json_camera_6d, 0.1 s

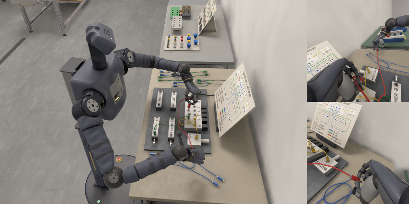R 218 294 1380, -1 44 90, 99 -12 7, 2, tips 18 34 106, 19 57 108, 7 45 63, -10 43 56, -22 42 51. L 220 16 1555, -12 94 32, -64 -32 70, 0, tips 18 -37 105, 19 -56 107, 6 -45 63, -10 -43 56, -22 -41 51. Base. Camera 1250, -4 -75 -66
{"right": {"position": [0.218, 0.294, 1.380], "rotation": [-0.137, -0.890, 0.435, 0.991, -0.118, 0.070], "gripper": 0.002, "thumb": [0.018, 0.034, 0.106], "index": [0.019, 0.057, 0.108], "middle": [0.007, 0.045, 0.063], "ring": [-0.010, 0.043, 0.056], "little": [-0.022, 0.042, 0.051]}, "left": {"position": [0.220, 0.016, 1.555], "rotation": [-0.760, 0.121, -0.639, -0.639, -0.317, 0.700], "gripper": 0.000, "thumb": [0.018, -0.037, 0.105], "index": [0.019, -0.056, 0.107], "middle": [0.006, -0.045, 0.063], "ring": [-0.010, -0.043, 0.056], "little": [-0.022, -0.041, 0.051]}, "base": [0.000, 0.000, 0.000]}

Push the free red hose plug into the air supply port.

{"right": {"position": [0.207, 0.249, 1.397], "rotation": [-0.027, -0.972, 0.232, 0.999, -0.033, -0.025], "gripper": 0.000, "thumb": [0.018, 0.043, 0.102], "index": [0.020, 0.049, 0.103], "middle": [0.007, 0.045, 0.063], "ring": [-0.010, 0.043, 0.057], "little": [-0.022, 0.042, 0.051]}, "left": {"position": [0.237, -0.021, 1.597], "rotation": [-0.768, 0.187, -0.612, -0.633, -0.359, 0.686], "gripper": 0.000, "thumb": [0.018, -0.042, 0.103], "index": [0.020, -0.050, 0.104], "middle": [0.006, -0.045, 0.063], "ring": [-0.010, -0.044, 0.055], "little": [-0.021, -0.041, 0.051]}, "base": [0.000, 0.000, 0.000]}
